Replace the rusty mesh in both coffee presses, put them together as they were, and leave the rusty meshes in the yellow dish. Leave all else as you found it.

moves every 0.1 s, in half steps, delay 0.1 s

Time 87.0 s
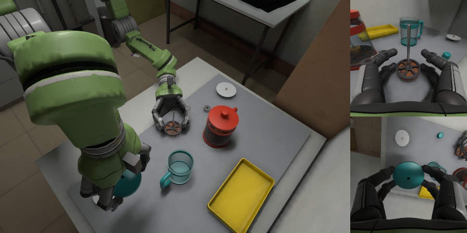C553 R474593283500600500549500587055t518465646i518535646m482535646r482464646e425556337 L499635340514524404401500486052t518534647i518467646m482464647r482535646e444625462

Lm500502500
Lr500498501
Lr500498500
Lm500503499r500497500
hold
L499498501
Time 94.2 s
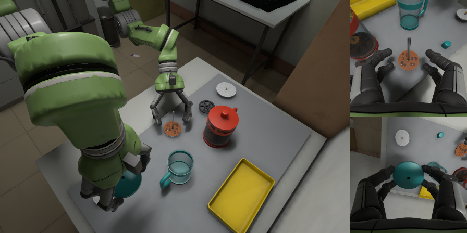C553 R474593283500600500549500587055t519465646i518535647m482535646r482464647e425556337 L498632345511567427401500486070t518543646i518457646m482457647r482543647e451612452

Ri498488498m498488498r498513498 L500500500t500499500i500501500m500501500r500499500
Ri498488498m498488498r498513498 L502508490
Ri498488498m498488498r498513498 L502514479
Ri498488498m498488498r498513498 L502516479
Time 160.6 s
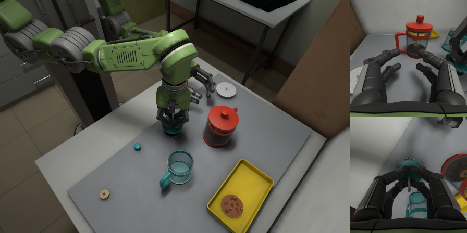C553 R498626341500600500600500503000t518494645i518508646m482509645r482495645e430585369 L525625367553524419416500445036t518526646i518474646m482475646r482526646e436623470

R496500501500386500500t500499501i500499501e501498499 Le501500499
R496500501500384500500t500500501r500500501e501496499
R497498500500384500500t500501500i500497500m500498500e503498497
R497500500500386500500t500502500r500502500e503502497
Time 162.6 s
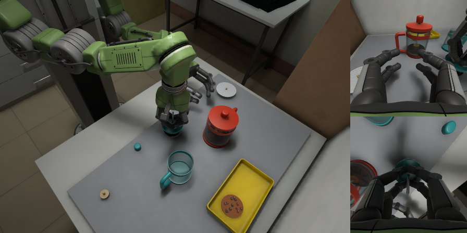C553 R498628340501600499406501535000t518493644i518503644m482507643r482497644e430587369 L525625367553524419416500445036t518526646i518474646m482475646r482526646e437624470

R496516501501618501500r500539468
R496516501501618501500m500460470
R496516501503618500500e497494500
R496516501503618500500t500529481i500459467
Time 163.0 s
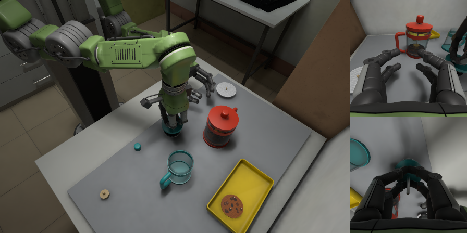C553 R498628341500600499467501594000t518494643i518503644m482507643r482498643e429581370 L525625367553524419416500445036t518526646i518474646m482475646r482526646e437624470

R496516501503618500500r500539468e497498500
R496516501501618501500e497506500
R496516501501618501500t500530481m500459470r500540468e499508499
R496516501501618501500e497508500
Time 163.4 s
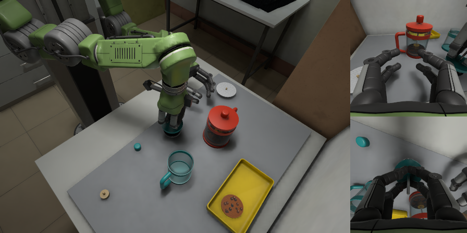C553 R498628341500600499551500586000t518495643i518503644m482507643r482498643e428580370 L525625367553524419416500445036t518526646i518474646m482475646r482526646e437624470

R494516500501618499500e497510500
R496516501501618499500i500458467e496510501
R496516501501618501500m500459469e499508501
R496516501501618501500e500508500
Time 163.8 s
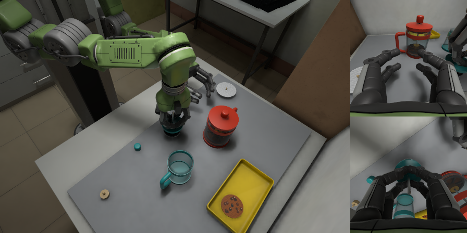C553 R498628341501600500600499505000t518495644i518504644m482507644r482498644e428580370 L525625367553524419416500445036t518526646i518474646m482475646r482526646e437624470

R496516501501618501500e497508500
R496516501501620501500i500458466e497508500
R496516501500620500500e499508501
R496516501500618500500e499510501
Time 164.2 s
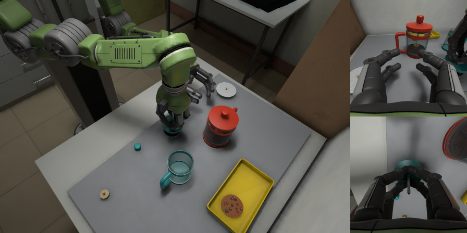C553 R498628340501600500575499434000t518495644i518504644m482507644r482498644e428580370 L525625367553524419416500445036t518526646i518474646m482475646r482526646e437624470

R494516500501618501500e500508500
R494516500501618501500e500508500
R496516501501618501500e499508501
R496516501501618501500e500506500
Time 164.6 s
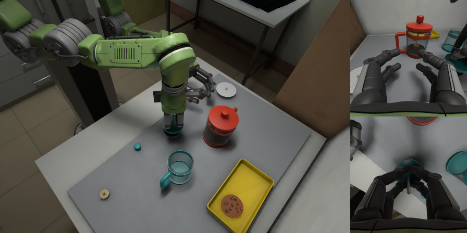C553 R498628340501600500487500401000t518495644i518504644m482507644r482498644e428580370 L525625367553524419416500445036t518526646i518474646m482475646r482526646e437624470

R496516501501618501500e500504500
R496508501500588503500
R496492501500540503500
R496486501
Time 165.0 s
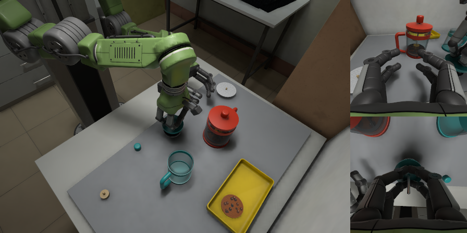C553 R498628340500600500434500425000t518495644i518504644m482507644r482498644e428579370 L525625367553524419416500445036t518526646i518474646m482475646r482526646e437624470

hold
Rt500498503i500500502m500502503r500498503
Rt500500503m500499503
Rt500502501
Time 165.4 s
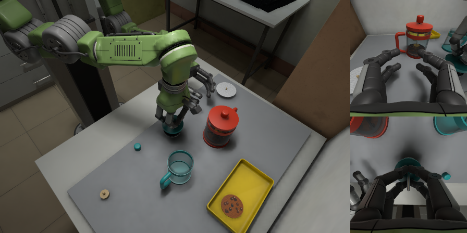C553 R498626341500600500432500426000t518493646i518505646m482508646r482496646e428577370 L525625367553524419416500445036t518526646i518474646m482475646r482526646e436624470

R500500500500472500500t500505498i500493497m500493497r500507497e504514499 Le500500500
R500500500500424500500t500516492i500477488m500478488r500522488
R499498501500394500500t500519490i500473484m500474485r500526484
R496498501500386500500t500514493i500479489m500481490r500520489
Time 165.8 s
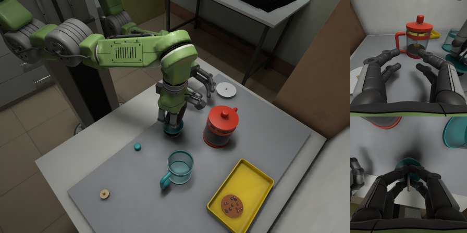C553 R498626340500600500464500407000t518495647i518505647m482507646r482496647e429580370 L525625366553524419416500445036t518526646i518474646m482475646r482526646e437624470

R496500501500386500500t500506497i500491495m500492496r500508496e507528496 Le501498499
R497500500501386499500t500502498i500495498m500497498r500503498
R497500500500384500500e504508496
R499498501500384500500i500495498
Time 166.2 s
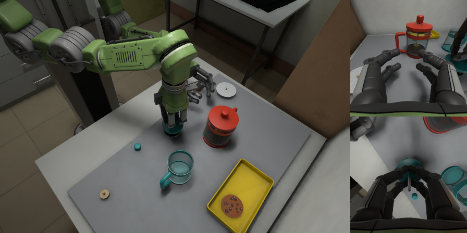C553 R498626341500600500548500412000t518494647i518506647m482508646r482495647e429585369 L525625367553524419416500445036t518526646i518474646m482475646r482526646e436623470

R499500501500386500500t500503498e503500497
R497500500500386500500e501494499 Le501506499
R497500500500384500500
R497498500500384500500m500496498r500504498e503502497
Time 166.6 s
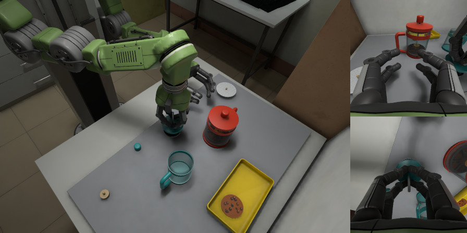C553 R498627341500600500600500492000t518493646i518506647m482508646r482495646e430585369 L525625367553524419416500445036t518526646i518474646m482475646r482526646e436623470

R497496500500386500500i500496498e503498497
R497500503500386500500e501500499
R499500501500384500500t500503499e501500499
R497498500500384500500i500496498e503500497
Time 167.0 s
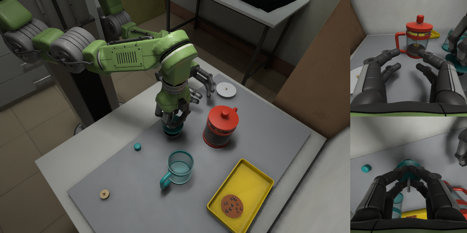C553 R498627341500600500577500563000t518493646i518506647m482508646r482495646e430585369 L525625367553524419416500445036t518526646i518474646m482475646r482526646e436623470

R497500500500386500500e501502499
R499500501500386500500e501500499
R499498501499384499500m500497498r500503498e501500499
R497498500499384499500e500500500
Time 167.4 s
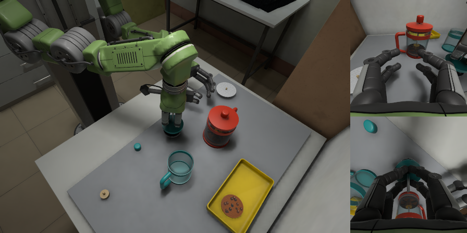C553 R498627341500600500501500600000t518493646i518506647m482508646r482495646e430585369 L525625367553524419416500445036t518526646i518474646m482475646r482526646e436623470

R496500501500386500500e501498499
R496500501500386500500t500502498e501500499
R497500500500384500500e501502499
R499498501500384500500e501500499
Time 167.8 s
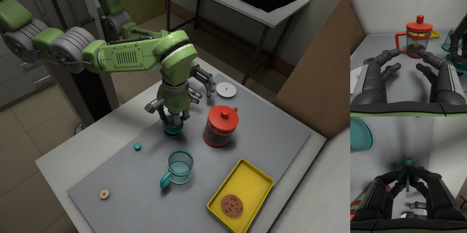C553 R498627341500600500424500565000t518493646i518506646m482508645r482495646e430585369 L525625367553524419416500445036t518526646i518474646m482475646r482526646e436623470

R499498501499386499500i500497498
R497498500499386499500
R497508500500416500500
R497520500500462500500
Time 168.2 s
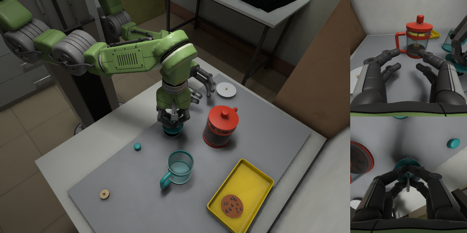C553 R498627341500600500401500486000t518492645i518505646m482508645r482495646e430587369 L525625367553524419416500445036t518526646i518474646m482475646r482526646e436623470

R496520501500522500500
R494520500501578501500t500511496i500484493m500485494r500516493
R494518500501608501500i500485493r500515493
R496518501501616501500i500486494r500514494
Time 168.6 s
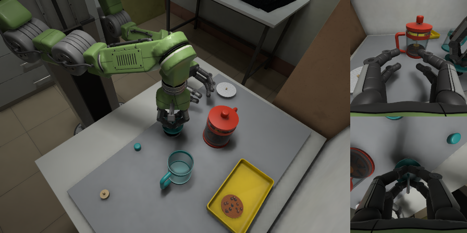C553 R498628341501600500401501514000t518494645i518505645m482507645r482496645e430588369 L525625367553524419416500445036t518526646i518474646m482475646r482526646e436623470

R496518501501618501500t500511496i500484493m500484494r500515493
R494518500501618501500t500512495i500483492m500484493r500517492
R494520500501618501500t500511496i500483493m500485494r500516493
R494520500503618503500t500510496i500485494m500486494r500515494e496496501
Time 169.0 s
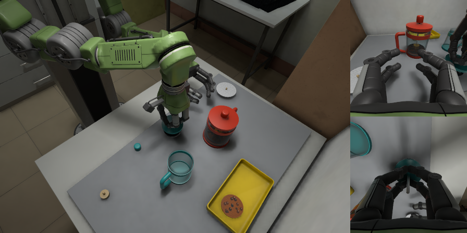C553 R498628340501600499447502585000t518494646i518505646m482507645r482496645e429583370 L525625367553524419416500445036t518526646i518474646m482475646r482526646e437623470

R494520500504620501500t500506498i500490497m500492497r500509497
R496520501503620500500t500508497i500489496m500489496r500509496e496498501
R494520503501618501500t500509497i500488495m500488496r500510495e497506500
R494520503501618501500t500510496i500487494m500486494r500512494e500510500
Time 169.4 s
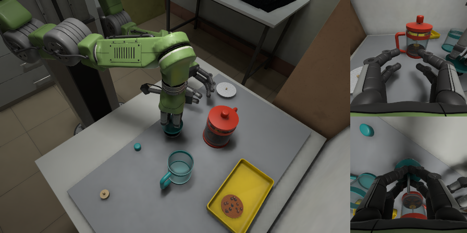C553 R498628340501600499532500595000t518494646i518505646m482508646r482497646e428580370 L525625367553524419416500445036t518526646i518474646m482475646r482526646e437623470

R496520501501618501500t500511496i500485494m500485494r500513494e497510500
R496522501503618500500t500511495i500484493m500484493r500515493e497510500
R496522501503618500500t500512495i500483492m500483493r500516492e497510500
R496522501501618501500t500513494i500481491m500482492r500517491e497512500
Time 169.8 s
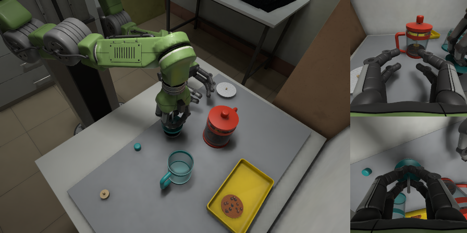C553 R498628340501600500593499537000t518494646i518505646m482507646r482497646e428579370 L525625367553524419416500445036t518526646i518474646m482475646r482526646e437623470

R496522501501618501500t500514493i500480489m500480490r500518490e499514501
R496522501501618501500t500515493i500479489m500479490r500520489e497512500
R496522501501618501500t500516492i500478488m500478489r500521488e496510501
R494520503501618501500i500477487m500477488r500522488e499510501
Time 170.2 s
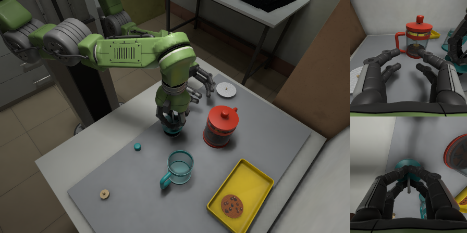C553 R498628340501600500582499443000t518495646i518505646m482507646r482497646e428580370 L525625367553524419416500445036t518526646i518474646m482475646r482526646e437623470

R494520503501618501500t500517491i500476486m500476487r500523486e499510501
R496520501501618501500t500518491i500474485m500475486r500524486e499510501
R496520501501618501500t500519490i500473484m500474485r500525485e499510501
R496520501501618501500t500520490m500473485r500526484e500510500
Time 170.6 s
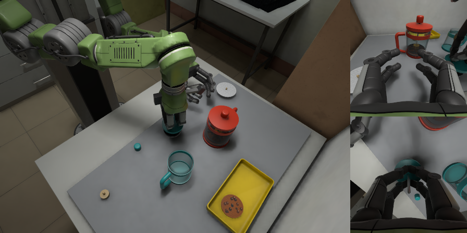C553 R498628340501600500520499402000t518495646i518505646m482507646r482497646e428580370 L525625367553524419416500445036t518526646i518474646m482475646r482526646e437623470

R496520501501618501500t500520489i500471483m500472484r500527483e500510500
R496520501501618501500t500521488i500470481m500471483r500528482e497502503 Le500502500
R496512501501588501500t500522488i500469481m500470482r500529481e499502501
R496496501501542501500t500523487i500468479m500469481r500530480e503500500
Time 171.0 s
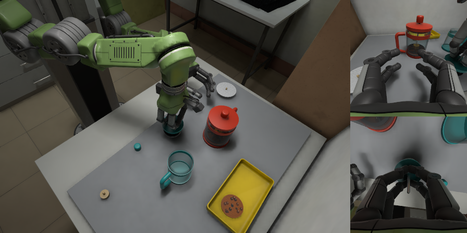C553 R498628341501600500440500420000t518495646i518505646m482507646r482497646e428579370 L525625367553524419416500445036t518526646i518474646m482475646r482526646e437623470

R497490500t500523486i500467478m500468480r500531479
R499492501t500524486i500466477m500467479r500532478
Rt500525485i500465476m500466478r500533477
Rt500525485i500464475m500465477r500534476
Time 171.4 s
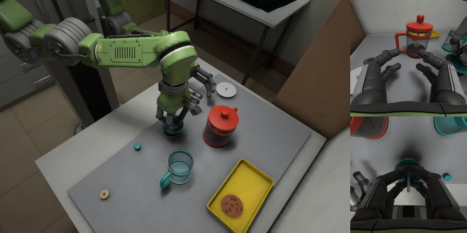C553 R498627340500600500432500427000t518495646i518505646m482506646r482497646e428579370 L525625366553524419416500445036t518526646i518474646m482475646r482526646e437624470

Rt500526484i500463474m500464476r500535475
R497498500500470500500t500527483i500462473m500464475r500536474
R499498501500422500500t500527482i500461471m500463473r500537472
R499500501500394500500t500524484i500465475m500466477r500533476
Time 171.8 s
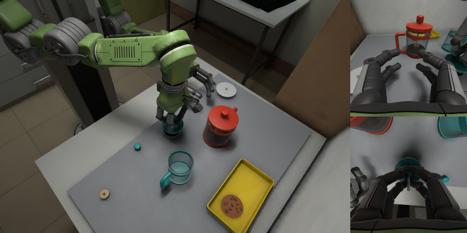C553 R498626341500600500446500416000t518496646i518505646m482506646r482497646e428579370 L525625367553524419416500445036t518526646i518474646m482475646r482526646e437624470

R499500501500386500500t500517489i500473483m500475484r500525483e509526497 Le501498499
R497498500500386500500t500510494i500483491m500484492r500516491
R497500500500386500500t500503498i500493497m500494497r500506497
R497500500500386500500t500501499i500497499m500499499r500502499e503506500
